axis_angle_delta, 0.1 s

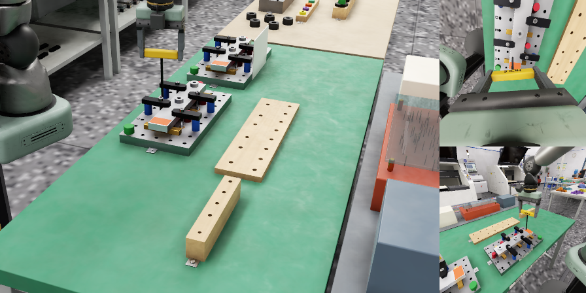R 264 -291 1041, 0 0 -100, 53 -85 0, 86. Base. Camera -693 -1235 1547, 68 53 -50, 63 -78 3

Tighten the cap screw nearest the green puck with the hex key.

position: 2.2 2.6 -0.4; rotation: 0.00 0.00 1.00 13.0; gripper: 7.6
base: 0.0 0.0 0.0
